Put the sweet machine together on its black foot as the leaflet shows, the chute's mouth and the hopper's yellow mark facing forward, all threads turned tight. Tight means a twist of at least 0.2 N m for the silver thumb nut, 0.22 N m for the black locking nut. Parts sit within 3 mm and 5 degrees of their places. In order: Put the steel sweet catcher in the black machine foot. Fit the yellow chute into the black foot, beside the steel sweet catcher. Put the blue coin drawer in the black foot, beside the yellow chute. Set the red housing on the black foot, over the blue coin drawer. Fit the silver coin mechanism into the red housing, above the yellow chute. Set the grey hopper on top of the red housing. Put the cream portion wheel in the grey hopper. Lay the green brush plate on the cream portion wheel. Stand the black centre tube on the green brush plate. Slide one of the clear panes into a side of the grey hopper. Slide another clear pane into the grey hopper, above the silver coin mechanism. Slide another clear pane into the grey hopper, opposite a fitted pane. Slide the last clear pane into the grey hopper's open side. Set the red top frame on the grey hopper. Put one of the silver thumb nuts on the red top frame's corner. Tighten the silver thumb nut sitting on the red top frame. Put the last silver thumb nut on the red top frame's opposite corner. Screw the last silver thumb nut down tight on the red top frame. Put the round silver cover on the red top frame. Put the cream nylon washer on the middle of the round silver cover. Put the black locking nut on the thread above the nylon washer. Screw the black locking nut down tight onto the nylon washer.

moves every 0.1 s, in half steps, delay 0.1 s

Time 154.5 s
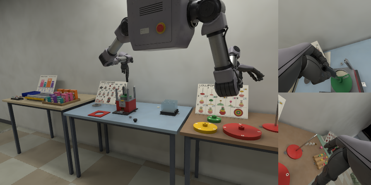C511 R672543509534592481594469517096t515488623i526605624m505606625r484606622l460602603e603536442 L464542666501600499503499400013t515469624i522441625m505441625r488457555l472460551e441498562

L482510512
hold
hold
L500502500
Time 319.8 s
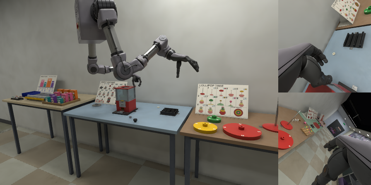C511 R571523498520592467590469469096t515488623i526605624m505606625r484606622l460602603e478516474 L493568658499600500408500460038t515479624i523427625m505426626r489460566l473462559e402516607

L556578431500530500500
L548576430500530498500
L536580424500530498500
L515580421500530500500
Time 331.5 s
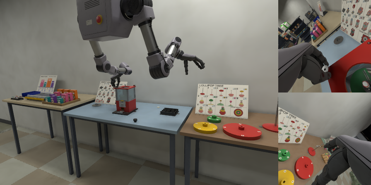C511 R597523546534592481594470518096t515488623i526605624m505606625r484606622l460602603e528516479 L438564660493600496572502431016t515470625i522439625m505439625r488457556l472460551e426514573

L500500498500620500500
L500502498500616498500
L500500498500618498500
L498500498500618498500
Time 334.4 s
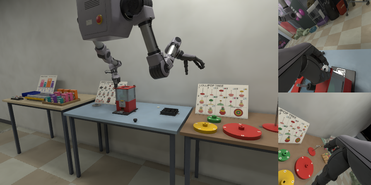C511 R596523546534592481594470518096t515488623i526605624m505606625r484606622l460602603e528516479 L437564659505600499469502595017t514470624i522438625m505438625r488457556l472460551e425486612

L504498499500482512500i500500499
L504500501499464504500t500501500i500499500
L500502502500432500500m500499500
L500502500502402500500t500502500i500498500m500497500
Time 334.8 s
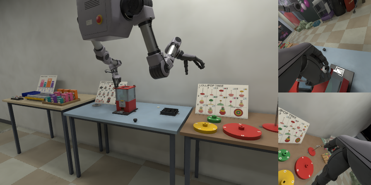C511 R597523546534592481594470518096t515488623i526605624m505606625r484606622l460602603e528516479 L438564660499600500436499577020t514472624i522435625m505437625r488457556l472460551e417492607

L498500498500388500500t500505500i501495500m500493500r500501502l500501502
L500498498500386498500i501494500m500493500r500502506l501502505
L502498498503384496500t501503500m500496500r500503507l501502506
L503500496503384496500i500498500r500502506l500501505
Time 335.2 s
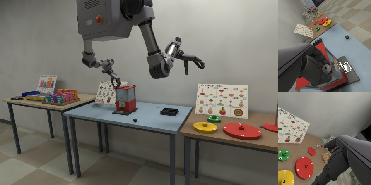C511 R596523546533592481594470518096t515488623i526605624m505606625r484606622l460602603e528516478 L437564659497600500401497516031t514476624i523430625m505430625r489459561l473462556e391501591

L503500496503384496500r500501504l500501503
L504500501503386496500l500500502
L502500500503386496500r500500502
L502500500504382499500l500500501
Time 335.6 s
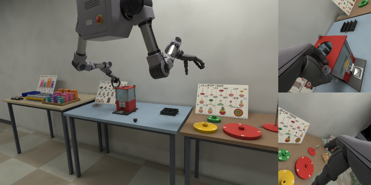C511 R596523546534592481594470518096t515488623i526605624m505606625r484606622l460602603e528516478 L438564659499600498422498437032t515477624i523429625m505430625r489460565l473462559e382507574

L502500500504382501500
L502500500504384501500
L502500502504384503500
L500500502502382502500
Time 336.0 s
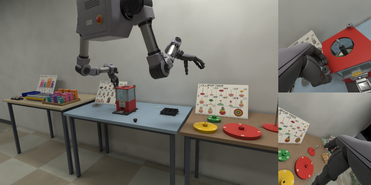C511 R596523546534592481594470518096t515488623i526605624m505606625r484606622l460602603e528516479 L437564659500600499496499400032t515477624i523429625m505430625r489460566l473462559e399515563

L502500502502384502500
L500500502501386504500
L500500500501384504500
L500498500502382502500
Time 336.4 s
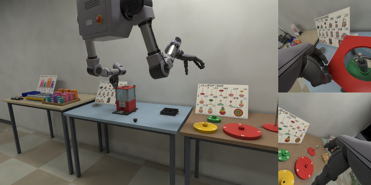C511 R597523546534592481594469518096t515488623i526605624m505606625r484606622l460602603e528516479 L438565660501600500572499431032t515477624i523429625m505430625r489460566l473462559e420515568

L498498500500382502500
L498498500500382502500
L500498500500384502500
L498498500498384502500
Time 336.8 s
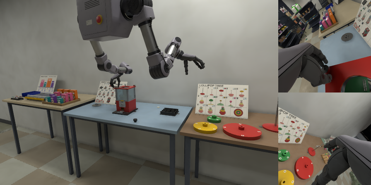C511 R597523546534592481594469518096t515488623i526605624m505606625r484606622l460602603e528516479 L438565660501600501598499518032t515477624i523429625m505430625r489460566l473462559e434506585

L498496500498382502500
L498496498498386502500
L498496498498426502500
hold
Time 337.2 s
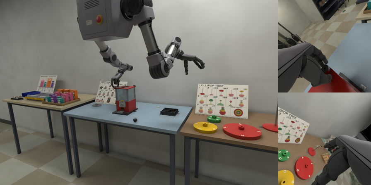C511 R596523546534592481594469518096t515488623i526605624m505606625r484606622l460602603e528516478 L437564660499600501568500574032t515477624i523429625m505430625r489460566l473462559e439491603

L501498496498494500500
hold
L500500500498500500500
hold
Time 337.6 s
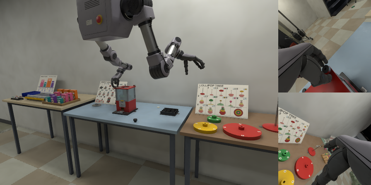C511 R596523546534592481594470518096t515488623i526605624m505606625r484606622l460602603e528516479 L437564659499600500567501574032t515477624i523429625m505430625r489460566l473462559e439490604

hold
L500500500500502500500t500498500i500501500m500501500
L500500500500506500500t500495500i500505500m500505500
L500500500500518500500t500495500i499508500
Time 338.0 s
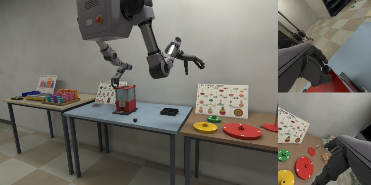C511 R596523546534592481594470518096t515488623i526605624m505606625r484606622l460602603e528516479 L437564659499600499569501573028t515475624i522431625m505431625r489460566l473462559e439490604

L500500500500534500500t500495500i500505500m500505500
L500502500500564500500t500496500i499505500m500505500
L500502500500596500500t500501500i500502500m500502500
L502502498500612500500t501489497i499506498m500504498r500500499l500500499
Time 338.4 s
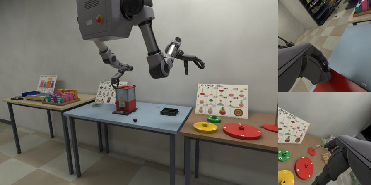C511 R597523546534592481594470518096t515488623i526605624m505606625r484606622l460602603e528516479 L437564660500600499597500525020t515472625i522437626m505437625r489460566l473462559e437500593

L502500500500618500500t502477492i499512496m500509496r500500497l500500497
L502500502500614500500t503472489i499514495m500512494
L500500500502614500500t502474489i499514495r500500497
L500498500502616500500t502474490i499515495m500514494r500500497l500500498
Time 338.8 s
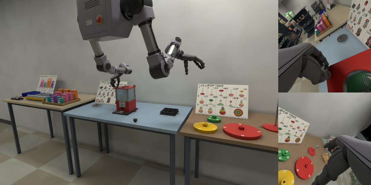C511 R597523546534592481594470518096t515488623i526605624m505606625r484606622l460602603e528516479 L438565659500600499589500454015t516468624i522438625m505437625r489460563l473462557e426513574

L500498502500618500500l500500498
L500498502500616498500t501476491i499514495m500513495r500500497l500500498
L500498500500618498500t501477491i499512496m500511495r500499497l500500498
L500498500500616498500t501479492i499511496m500510496l500499498
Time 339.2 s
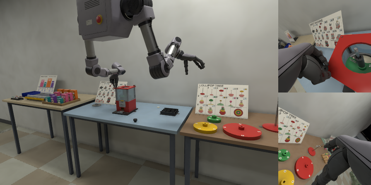C511 R596523546533592481594470518096t515488623i526605624m505606625r484606622l460602603e528516478 L438564659498600499513499401015t516469624i522439625m505438625r489460559l473462554e407517563

L500500500500616498500t501481493i499510497m500509496r500499498l500499498
L500500500500616498500t501482494i499509497r500499498l500499498
L500500500498616498500m500508497
L500500500499614496500t500482494r500499499l500499499
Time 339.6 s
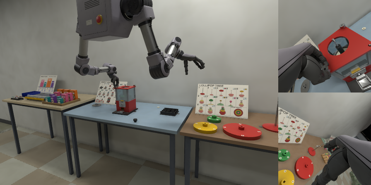C511 R596523546534592481594470518096t515488623i526605624m505606625r484606622l460602603e528516479 L438565659498600500434498425016t516469624i522439625m505438625r488458557l473461552e387511568

L500500502497616496500r500499499
L500500502496614497500
L500498502498614498500t501480493l500499499
L500498502498614498500
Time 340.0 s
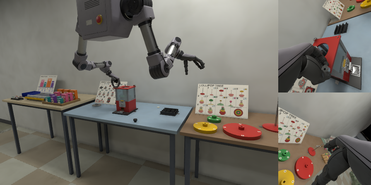C511 R596523546534592481594469518096t515488623i526605624m505606625r484606622l460602603e528516479 L437565659498600500401498488016t515469624i522439625m505438625r488457556l472460551e385502585

L500500502496618497500t501479493i499509497m500509496
L500500502496614499500
L500500502496616499500t501479493i499510497
L502500502498612502500m500510496
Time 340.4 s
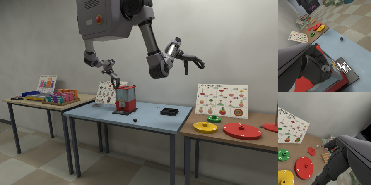C511 R596523546534592481594469518096t515488623i526605624m505606625r484606622l460602603e528516479 L437565659500600501426499567015t516469624i522438625m505438625r488457556l472460550e407496602

L502498502498606502500i499511496
L502498498498574502500i499512496
L502498498498534502500
hold
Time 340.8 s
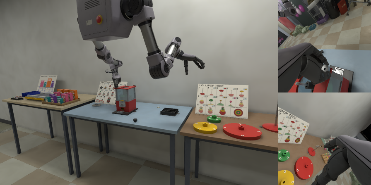C511 R597523546534592481594469518096t515488623i526605624m505606625r484606622l460602603e528516479 L437565659500600500470500595015t515469624i522439625m505438625r488457556l472460550e426486611

Lt501481494i499509497m500509497
Lt500487496i500507498m500507498
Lt500489497i500506498m500506498
Lt500495499i500502499m500502499
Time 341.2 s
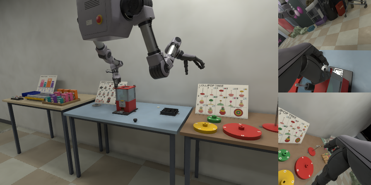C511 R596523546534592481594470518096t515488623i526605624m505606625r484606622l460602603e528516479 L437564659500600500470500595017t515470624i522438625m505437625r488457556l472460550e426486611

L502500500500496500500t500499500i500500499m500500499
L502500500500484500500t500500499i500499500m500499500
L500500500500466500500m500499500
L500500500500436500500t500500499i500499500m500499500
L500500500502404500500t500501500i500498500m500498500
